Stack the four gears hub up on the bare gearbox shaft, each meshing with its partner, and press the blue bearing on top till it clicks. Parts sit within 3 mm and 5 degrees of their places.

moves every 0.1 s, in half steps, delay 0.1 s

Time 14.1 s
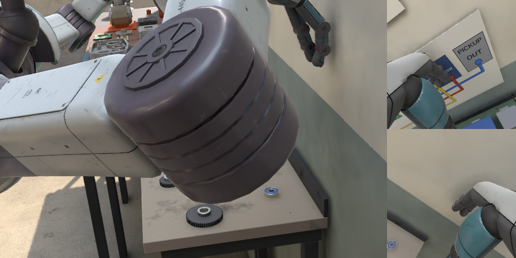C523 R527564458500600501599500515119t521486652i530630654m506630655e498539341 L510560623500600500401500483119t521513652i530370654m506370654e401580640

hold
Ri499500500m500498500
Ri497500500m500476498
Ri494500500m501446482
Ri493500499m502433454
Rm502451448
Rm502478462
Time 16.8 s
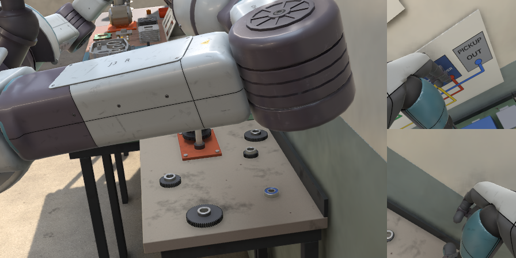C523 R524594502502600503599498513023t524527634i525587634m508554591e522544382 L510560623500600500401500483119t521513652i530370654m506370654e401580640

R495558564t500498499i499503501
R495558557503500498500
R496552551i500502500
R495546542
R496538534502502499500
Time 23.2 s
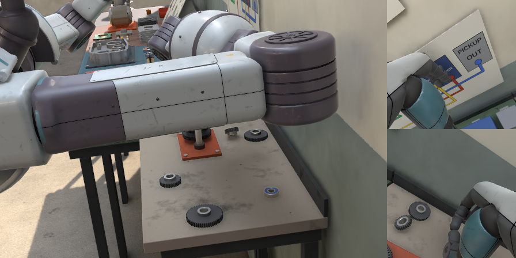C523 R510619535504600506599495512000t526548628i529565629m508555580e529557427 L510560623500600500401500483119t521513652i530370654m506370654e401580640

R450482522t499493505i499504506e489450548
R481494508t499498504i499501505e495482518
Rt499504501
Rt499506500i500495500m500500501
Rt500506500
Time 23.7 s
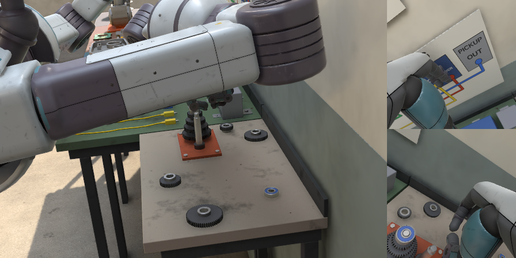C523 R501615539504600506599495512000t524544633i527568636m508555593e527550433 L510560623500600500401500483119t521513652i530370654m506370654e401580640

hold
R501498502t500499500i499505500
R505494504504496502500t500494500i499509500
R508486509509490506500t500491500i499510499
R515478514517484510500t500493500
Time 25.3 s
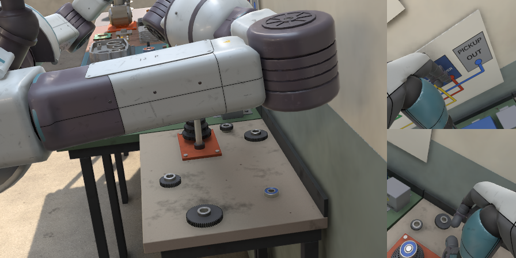C523 R505609544492598521596502527011t524536637i525582641m508555593e529555420 L510560623500600500401500483119t521513652i530370654m506370654e401580640

Rt499459512i498538508
Rt499467503i500526499
Rt498482498
Rt498491498
hold
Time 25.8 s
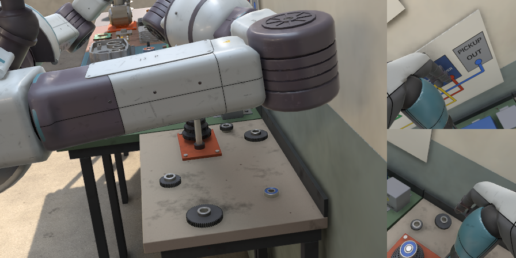C523 R505609544492598520596502527083t523488652i522629653m508555593e529555420 L510560623500600500401500483119t521513652i530370654m506370654e401580640

R501500502t499506501i500498501
R505500504503498501500t499510501i499495501
R507502507506494501500t499511501i499492502
R511504512508492504500t500510500i500490501
R513506520509490506500t500510500i500490500
R517508525513488508500t500511500i500489500
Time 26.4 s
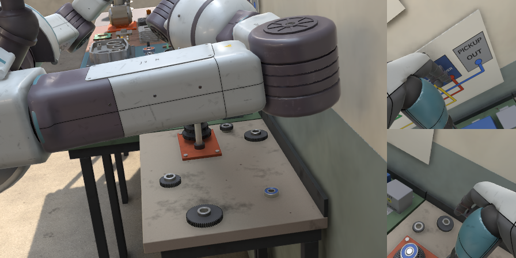C523 R506609546490597523595502530069t521499653i521621655m508555593e529557418 L510560623500600500401500483119t521513652i530370654m506370654e401580640

R518512527516486509500t500511500i500490500
R516516528516484509500t500511500i500490500
R515518529516484509500t500511500i500489500
R512520528516486509500t500510500i500489500
R512522528517486510500t500509500i500489500
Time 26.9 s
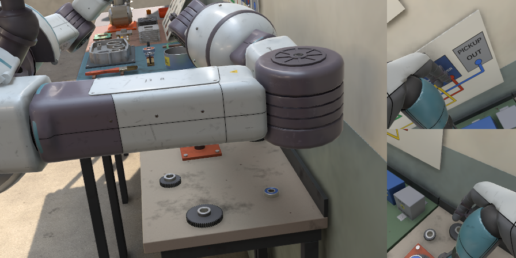C523 R510612554480592532590505543044t521515653i521604655m508555593e530567413 L510560623500600500401500483119t521513652i530370654m506370654e401580640

R511524527517484510500t500499500i500498500
R510526525516484509500t501506499i501491499m500500498
R507528524517486508500t500499500i500498500m500499500
R507528524518486509500t500503500i500496500m500500501
R506532523517484510500t500506499i500494499m500500499
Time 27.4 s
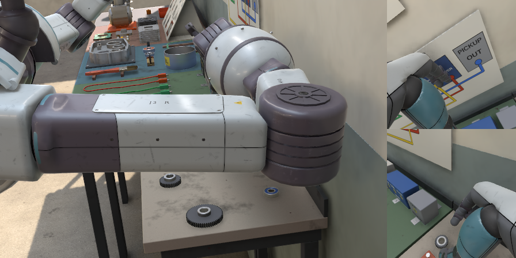C523 R512618561468585541583505556029t522523653i522591654m509554592e529579410 L510560623500600500401500483119t521513652i530370654m506370654e401580640

R506532523516484509500t500499500i500499500m500501500
R503532519516486509500t500499500
R502534518516486509500t500499501m500500501
R501536516516486509500
R499536513514486510500t500501500
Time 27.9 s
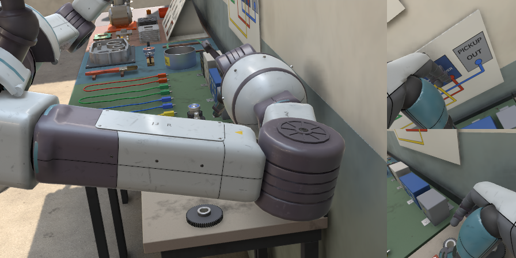C523 R513626567455576546574503567029t522524653i522591655m509555592e527591408 L510560623500600500401500483119t521513652i530370654m506370654e401580640

R500532510513486508500e493526497
R500526507512490507500e495520496
R498518504509494506500
R498514501505496504500
hold
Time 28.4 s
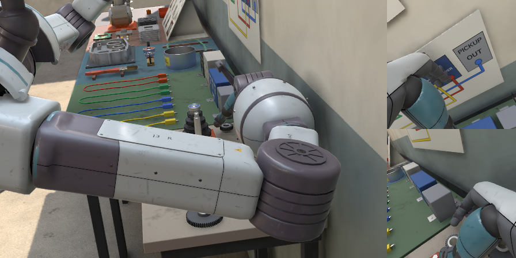C523 R512634569445568548566500575028t522525653i522591655m509554593e525598408 L510560623500600500401500483119t521513652i530370654m506370654e401580640

hold
hold
R500512500
R500522500
R499526498
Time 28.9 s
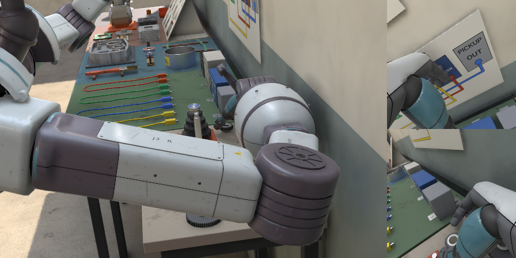C523 R512637569444567548565500576028t522525653i522591655m509554593e525600408 L510560623500600500401500483119t521513652i530370654m506370654e401580640

R500520500
R502512499
R500504500
hold
Rt499500500i500499500
Rt499504500i500495500
hold
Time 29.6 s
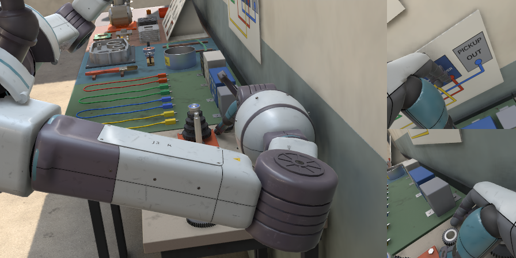C523 R512639569444567549565500576027t523525653i522591655m509554593e524601408 L510560623500600500401500483119t521513652i530370654m506370654e401580640

Ri500495500
Rt499504500i501495500
Ri501495500
Rt498504500i500495500
Rt498504500i500495500
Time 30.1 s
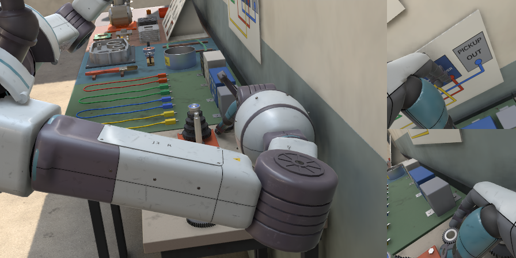C523 R512639569444567548565500576019t523530653i523584655m509554593e524601408 L510560623500600500401500483119t521513652i530370654m506370654e401580640

Rt498504500i500495500
Rt498500500i500499500
Rt499504499i501497499m500500499
Rt499508498i501493498m500500496
Rt499510498i501491498
Rm500500496
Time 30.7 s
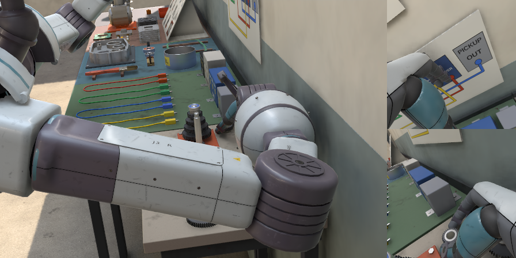C523 R512639569444567548565500576015t523532653i523580655m509554590e524601408 L510560623500600500401500483119t521513652i530370654m506370654e401580640

Rt499510498i501491498m500500496
Rm500500496
Rm500500496
R500500500m500500496
R502492496
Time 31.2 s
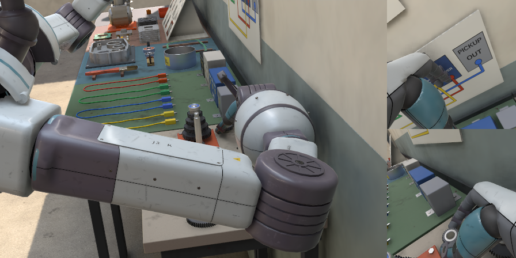C523 R512639569444567548565500576015t523532653i523580655m509555584e524601408 L510560623500600500401500483119t521513652i530370654m506370654e401580640

R504480492498500497500m500500496
R503470483490498485500t500509498i501493498
R502466474480498475500t501507498m500501497
R503470469475500471500t501506499i501494499m500501499
R504474466474500469500t501507499
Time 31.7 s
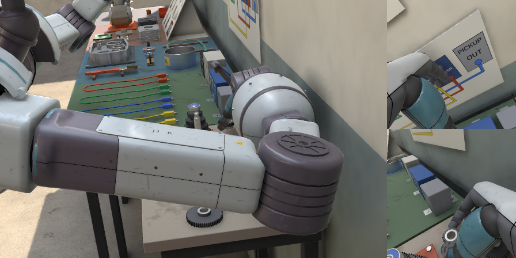C523 R513634565453578542565499576015t522532653i523580655m509555579e526594407 L510560623500600500401500483119t521513652i530370654m506370654e401580640

R503480464474498469500t501508498i501492498
R503484462474498469500t502509498i501491497
R503486462473500470500t502509498i501490497e508422512
R501488463473500470500m500500499
R501490463474498469500t501510498i501491498
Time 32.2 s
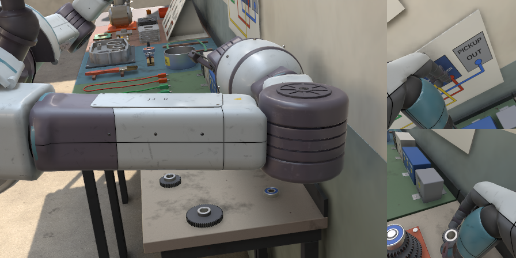C523 R515630553479596519565499576015t523532653i523580655m509556579e529571408 L510560623500600500401500483119t521513652i530370654m506370654e401580640

R501494463474498469500
R503494462473500470500
R502496460473500470500
R500498461473498470500
R501500463473498470500
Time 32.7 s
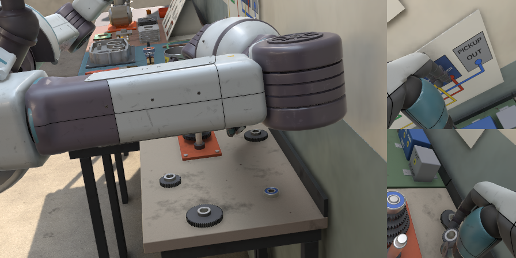C523 R516629543504600499564498577015t523533653i523580655m509556578e529559412 L510560623500600500401500483119t521513652i530370654m506370654e401580640

R501500463474500469500
R500502461474500469500
R500506461473500470500
R501508463473500470500
R501510463473500470500
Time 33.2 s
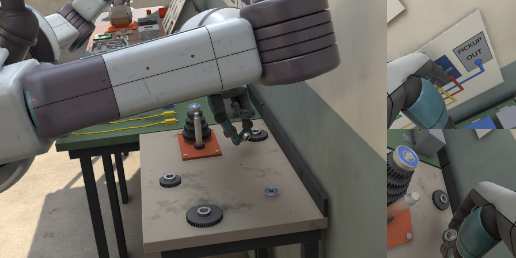C523 R518629532531592477563498577015t523533653i523580655m509556578e528547420 L510560623500600500401500483119t521513652i530370654m506370654e401580640

R500512461473500470500
R500514461473498470500
R500516461473498470500
R500520464474500469500
R499524467474500469500
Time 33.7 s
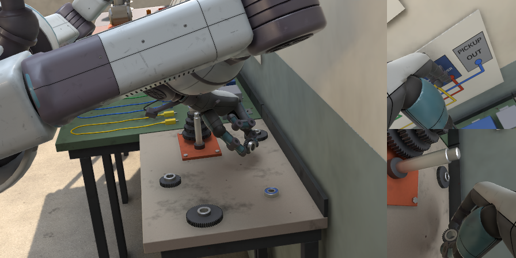C523 R520632520554573458562499578015t523533653i523580655m509556578e525539432 L510560623500600500401500483119t521513652i530370654m506370654e401580640

R498528475477500472500
R498526482481500479500e493520553
R497518492488500489500e501524526
hold
hold
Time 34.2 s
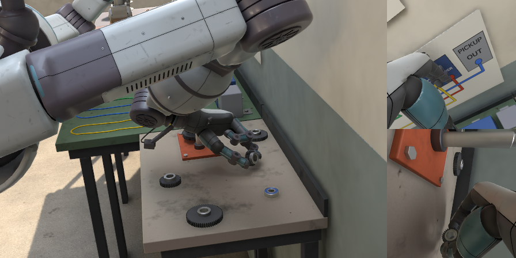C523 R520636515566555448562500578015t523533653i523580655m509556578e523540446 L510560623500600500401500483119t521513652i530370654m506370654e401580640

hold
Rt502509499
hold
R498504501
R495512503e504528502
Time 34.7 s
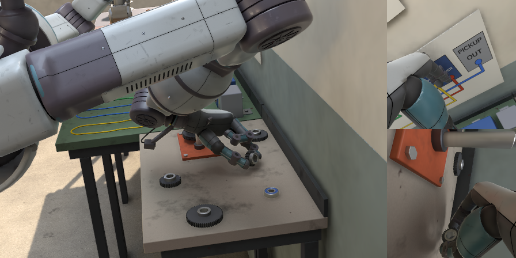C523 R520636515566555448562500578015t524533654i523580655m509556578e523541446 L510560623500600500401500483119t521513652i530370654m506370654e401580640

R493514504e507532500
R495508503
R495500503
R495500503e503518498
R495502503e503528498
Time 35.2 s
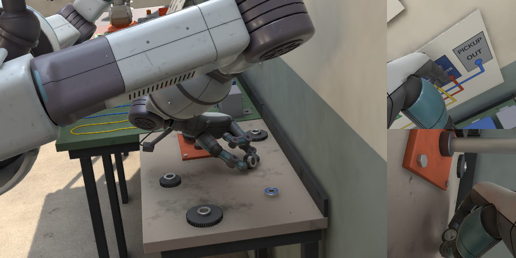C523 R518638516566555448562500578015t524533654i523580655m509556578e524546446 L510560623500600500401500483119t521513652i530370654m506370654e401580640

R497504502
R497502502
R495504503
R496502505
R498504504
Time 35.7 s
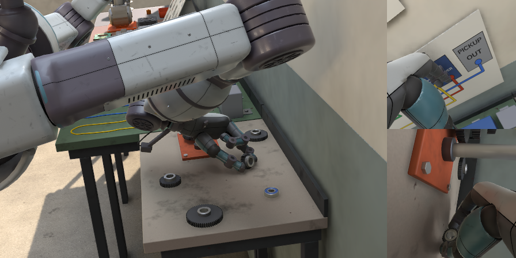C523 R517639517566555448562500578015t523533654i523580655m509556578e524549447 L510560623500600500401500483119t521513652i530370654m506370654e400579640

R497506502
R497506502e503524498
Re506526491
R500504500
hold
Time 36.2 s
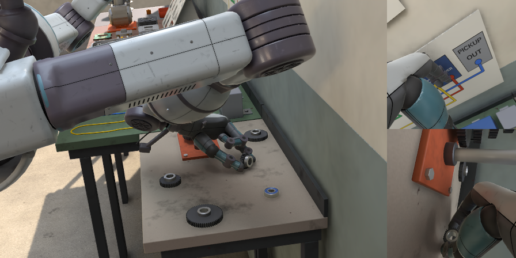C523 R516639518566555448562500578015t522533654i523580655m509556578e525552446 L510560623500600500401500483119t521513652i530370654m506370654e400580640

hold
Rt502507498i501493498
R502502499t501502500i500498500
Rt500499500i500501500
hold
Rt500499500i500501500
hold
R500500500t501497500i500503500
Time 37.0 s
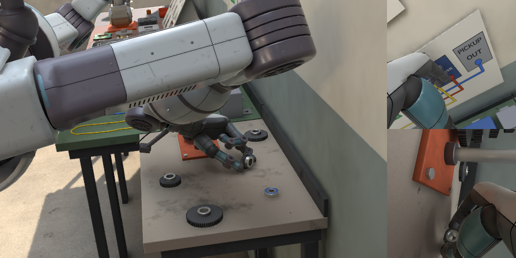C523 R517640518566555448562500578018t521531654i523582655m509556578e525552446 L510560623500600500401500483119t521513652i530370654m506370654e400580640

Rt500494500i499507500m500499504
Rt500492500i499509500m500499507
Rt500495500m500500507
Rm500500508
Rm500500507
Rm500500506
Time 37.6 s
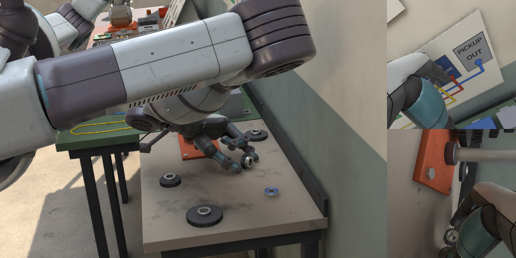C523 R517640518566555448562500578029t521524654i522592655m509555586e525552446 L510560623500600500401500483119t521513652i530370654m506370654e400580640

R500500500504500502500
R502498499508500509500
R502494496514502517500
R504492495520500525500m500500501
R504492495523500530500
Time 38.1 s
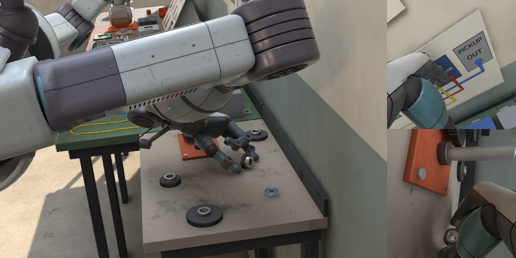C523 R516639518560564452563500578029t522523654i522592655m509555592e527553437 L510560623500600500401500483119t521513652i530370654m506370654e400580640

R507494496526500531500
R505494497526500531500
R505494497526500531500
R506496494526500531500
R507496493526500531500
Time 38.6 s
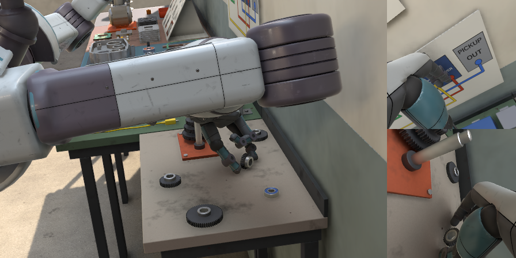C523 R517638517539586469563500578029t522523654i522592655m509555593e529557413 L510560623500600499401500483119t521513652i530370654m506370654e400580640

R507496493526500531500
R507496496526500531500
R507498496526500531500
R507498496524500532500
R508498494526500531500
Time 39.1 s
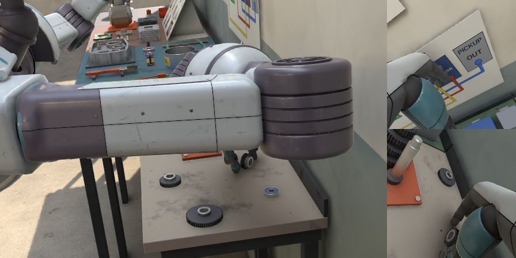C523 R517638517516598487563500578029t522523654i522592655m509555593e527564394 L510560623500600500401500483119t521513652i530370654m506370654e400580640

R508500494526500531500
R507500493526500531500
R506500494526500531500
R507502496523500528500
R507502496518500524500
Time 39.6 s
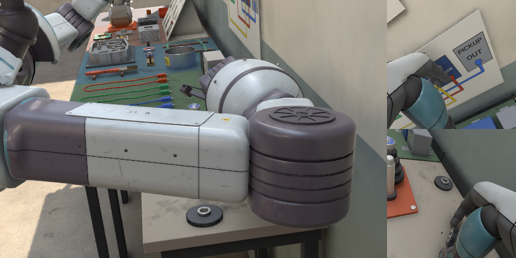C523 R518638516486598512563500578029t522523654i522592655m509555593e521574373 L510560623500600500401500483119t521513652i530370654m506370654e400580640

R503502498514500517500
hold
R500502500502500503500
hold
R500500500
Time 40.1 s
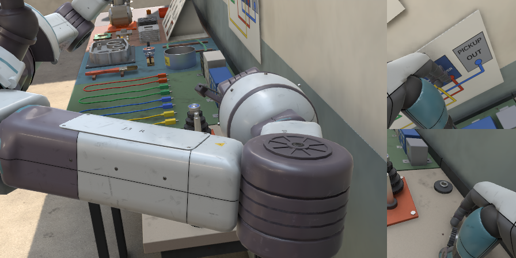C523 R518638516476595519563500578029t522523654i522592655m509555593e519577370 L510560623500600500401500483119t521513652i530370654m506370654e400580640

R502500499t500502500i500498500
R507500496t500505499i500495499m500500499
R508500494t500502500i500498500m499500500
Rt500504500i501496500
Rt500504500i501496500
